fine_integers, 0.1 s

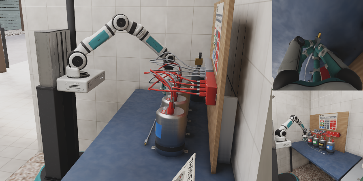R 620 256 72, 5 -1 -100, 72 -69 4, 9, tips 0 -23 145, 10 -1 152, -1 1 147, -10 6 146, -18 -9 146. Base. Camera 792 -1510 635, -22 93 -29, 97 23 0
61971,25613,7211,28649,12230,644,851,0,-2336,14489,982,-101,15154,-119,107,14682,-995,637,14590,-1759,-854,14573,0,0,0

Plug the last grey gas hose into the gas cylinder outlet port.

61928,25629,5093,28645,12230,628,0,0,-2134,14389,-633,199,14346,-323,-396,14376,-182,237,14188,-1181,-347,14276,-1,-5,0
